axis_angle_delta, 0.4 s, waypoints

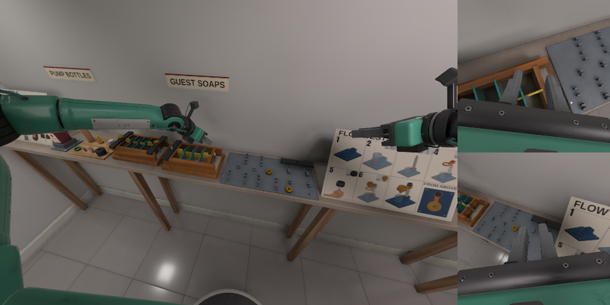R 516 -325 1123, 75 35 -57, 42 -91 0, 18. L 686 152 950, 50 -37 -78, -60 -80 0, 36. Base. Camera 139 6 1351, 76 6 -65, 8 -100 0

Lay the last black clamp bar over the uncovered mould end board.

right position: 0.0 0.0 0.0
left position: 0.1 -10.5 0.1; rotation: 0.09 0.09 -0.99 13.3
base: 0.0 0.0 0.0
